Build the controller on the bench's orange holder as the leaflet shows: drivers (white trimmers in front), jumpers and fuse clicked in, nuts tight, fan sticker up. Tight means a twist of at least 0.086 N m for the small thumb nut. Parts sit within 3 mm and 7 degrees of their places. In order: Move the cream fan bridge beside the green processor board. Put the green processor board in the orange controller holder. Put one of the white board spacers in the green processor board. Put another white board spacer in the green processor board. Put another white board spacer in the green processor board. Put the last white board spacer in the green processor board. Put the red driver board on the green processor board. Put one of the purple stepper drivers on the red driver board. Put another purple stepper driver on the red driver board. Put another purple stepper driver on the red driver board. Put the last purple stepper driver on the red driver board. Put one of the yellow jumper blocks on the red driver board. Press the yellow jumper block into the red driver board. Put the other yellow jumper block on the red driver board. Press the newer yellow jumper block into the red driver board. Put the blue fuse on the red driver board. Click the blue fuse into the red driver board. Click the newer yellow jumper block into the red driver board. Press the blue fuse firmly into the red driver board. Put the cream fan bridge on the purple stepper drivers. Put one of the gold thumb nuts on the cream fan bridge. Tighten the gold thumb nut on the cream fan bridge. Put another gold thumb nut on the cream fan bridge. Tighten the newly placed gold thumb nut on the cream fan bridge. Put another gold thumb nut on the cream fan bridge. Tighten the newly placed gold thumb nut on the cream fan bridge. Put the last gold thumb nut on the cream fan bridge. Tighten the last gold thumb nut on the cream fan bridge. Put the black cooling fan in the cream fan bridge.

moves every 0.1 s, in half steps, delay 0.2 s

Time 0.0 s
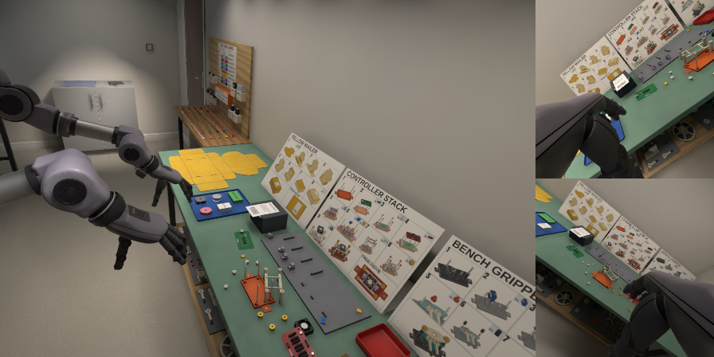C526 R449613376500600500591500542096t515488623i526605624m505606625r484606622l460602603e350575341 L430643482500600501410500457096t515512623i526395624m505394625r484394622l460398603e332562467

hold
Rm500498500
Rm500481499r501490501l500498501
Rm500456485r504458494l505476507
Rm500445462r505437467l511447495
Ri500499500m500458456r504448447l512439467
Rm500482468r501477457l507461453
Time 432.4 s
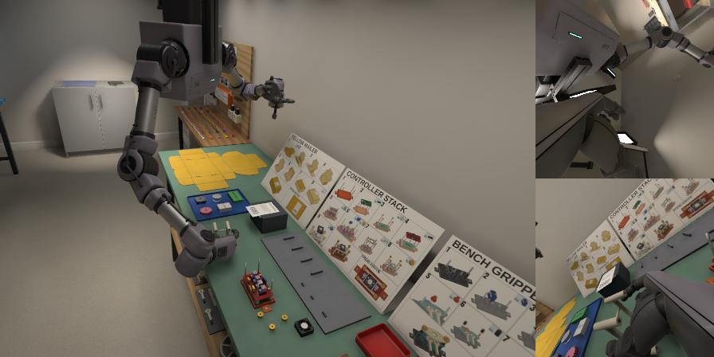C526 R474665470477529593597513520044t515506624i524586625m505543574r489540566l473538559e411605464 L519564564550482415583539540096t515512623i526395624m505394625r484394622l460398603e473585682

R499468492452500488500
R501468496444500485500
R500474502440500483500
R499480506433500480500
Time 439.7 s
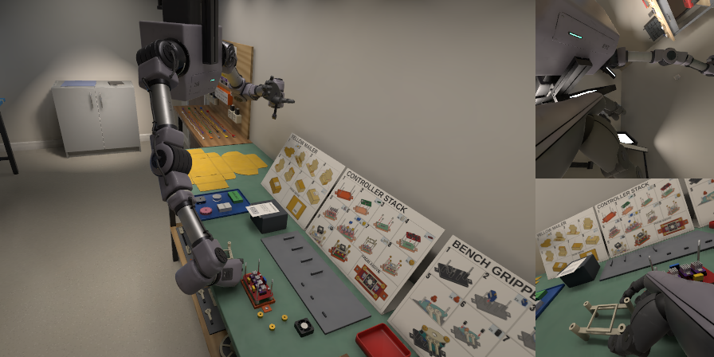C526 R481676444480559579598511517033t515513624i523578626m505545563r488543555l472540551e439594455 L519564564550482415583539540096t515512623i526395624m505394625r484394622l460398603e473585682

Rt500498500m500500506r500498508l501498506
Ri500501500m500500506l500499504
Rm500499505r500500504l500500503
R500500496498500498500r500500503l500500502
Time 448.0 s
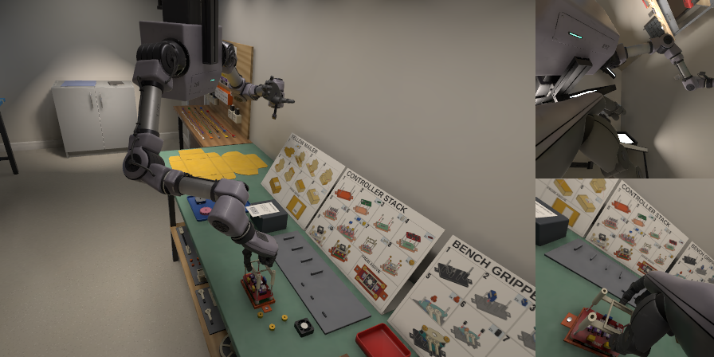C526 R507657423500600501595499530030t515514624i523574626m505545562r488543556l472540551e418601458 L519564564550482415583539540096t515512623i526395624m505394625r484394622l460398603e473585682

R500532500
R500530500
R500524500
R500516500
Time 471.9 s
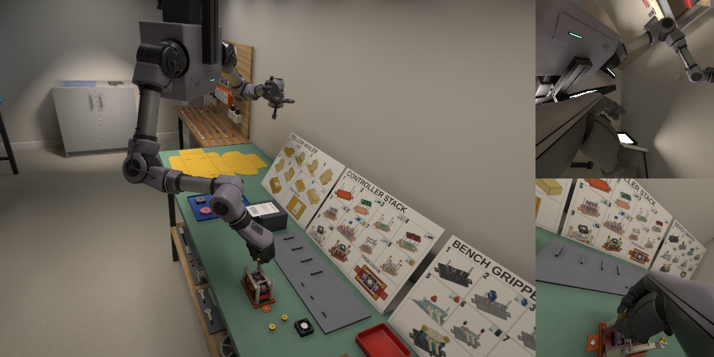C526 R506661437499600501598501481007t515537624i521559625m505558624r488541558l473539553e410611476 L519564564550482415583539540096t515512623i526395624m505394625r484394622l460398603e473585682

R504500500498612500500r500501499l500501499
R504500498498614502500
R502500498498614502500
R502498498498612502500
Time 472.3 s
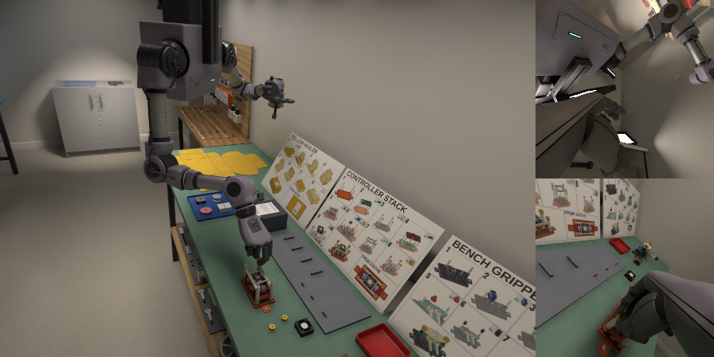C526 R506661437501600501553501415007t515537624i521558625m505558625r488542556l472539552e421618495 L519564564550482415583539540096t515512623i526395624m505394625r484394622l460398603e473585682

R502500498499610504500t502512496i500494498m500496498
R502500498499612504500t501504499i500498500m500499500
R500498498498604502500t500499500i500501500m500501500
R498498498498564502500
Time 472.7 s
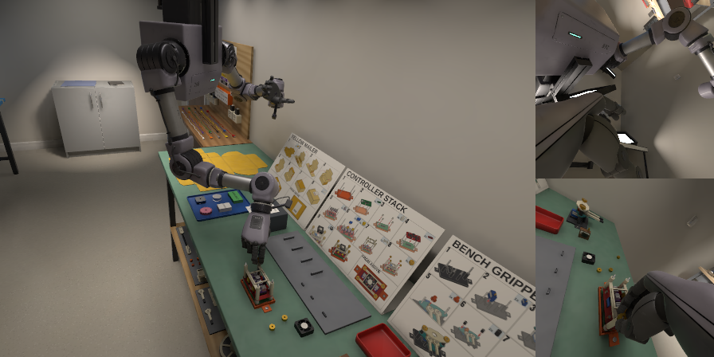C526 R507661436501600501473501404007t515536624i521558625m505558624r488543556l472540551e441615500 L519564564550482415583539540096t515512623i526395624m505394625r484394622l460398603e472585682

R498498498500512504500i500501500m500501500
R498500500502458502500t500500499i500501500m500501500
R500500502502418500500t500499500i500503500m500502500
R498502502500398500500i500502500m500502500
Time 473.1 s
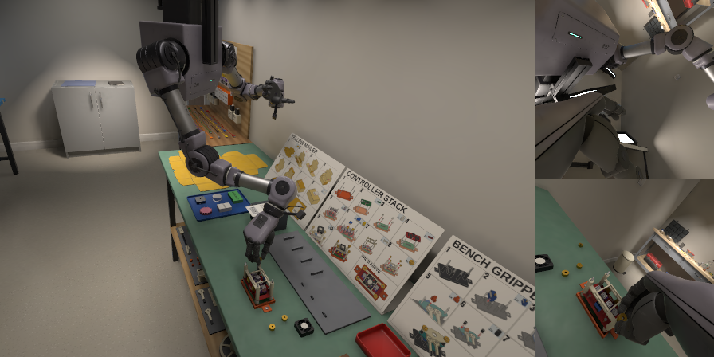C526 R507661436500600500433500426011t514534624i522560625m505560625r488543556l472540551e453610496 L519564564550482415583539540096t515512623i526395624m505394625r484394622l460398603e473585682

R498500500498392500500t500499500i500501500
R498500500500388500500i500499500
R498500500500390500500
R498500500500388498500t500499500i500500501r500499503l500499503
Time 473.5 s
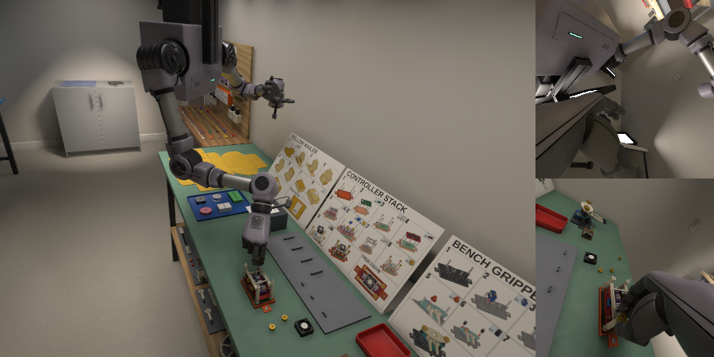C526 R507661436499600500497500400014t514533624i522562625m505562625r488543556l472540551e436616500 L519564564550482415583539540096t515512623i526395624m505394625r484394622l460398603e473585682

R498498500502390498500i500501500r500499505l500499504
R498498500502388498500r500499504
R500498500502386498500t501499500r500499505l500499504
R498498500502390498500i500501500r500499504
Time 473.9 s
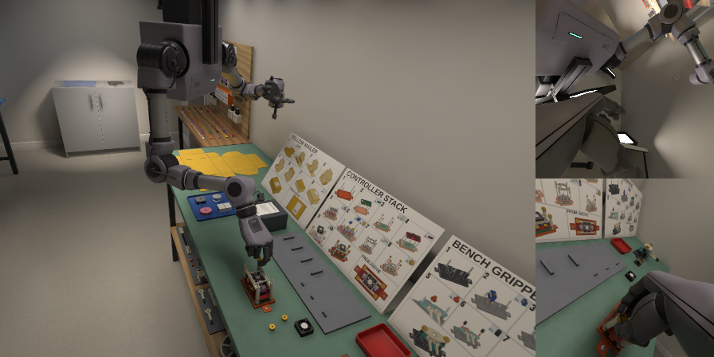C526 R506661437499600500571501429015t514532624i522562625m505562625r488542559l473539554e417617491 L519564564550482415583539540096t515512623i526395624m505394625r484394622l460398603e473585682

R498498498502388500500m500501500r500499504l500499503
R500498498502388500500
R502498498504388500500t500501500i500499500m500499500r500500502l500500502
R500498498504388500500t500504500i500496500m500496500
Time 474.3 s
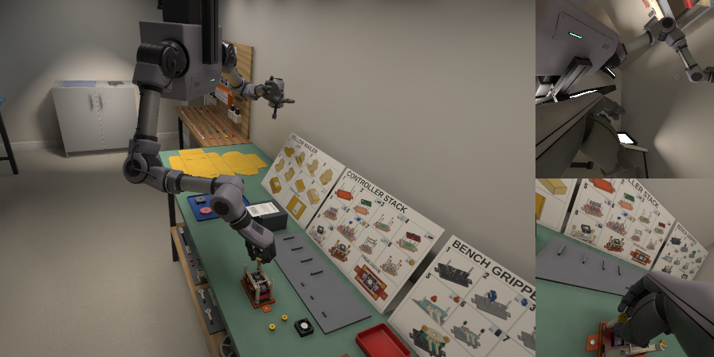C526 R506661437499600499600501505016t515531624i522562625m505562625r489540564l473538558e411609472 L519564564550482415583539540096t515512623i526395624m505394625r484394622l460398603e473585682

R500496498504396500500r500500501l500500501
R502496500504432500500t500504500i500496500m500496500
Rt500504500i500501500m500495500
R498498502t500499500m500495500
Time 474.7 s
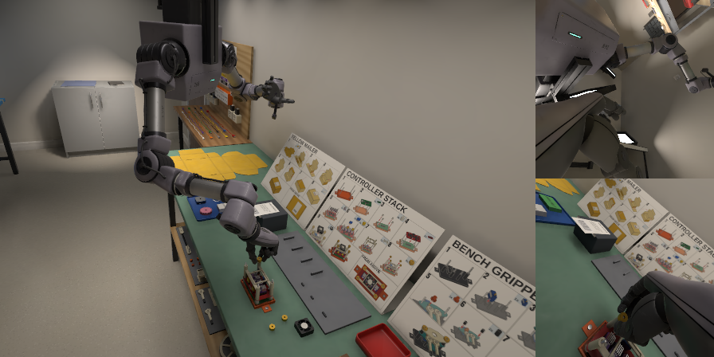C526 R506661436500600498572501569012t515533624i522561625m505561625r489540566l473538559e427603462 L519564564550482415583539540096t515512623i526395624m505394625r484394622l460398603e473585682

Rt500502500i500499500m500499500
Rt501508498i500495499m500497498r500500499l500500499
R500502500500508500500t501512496i499494498m500497497r500500497l500500497
R500502500500546500500t501509497i500496499m500497498
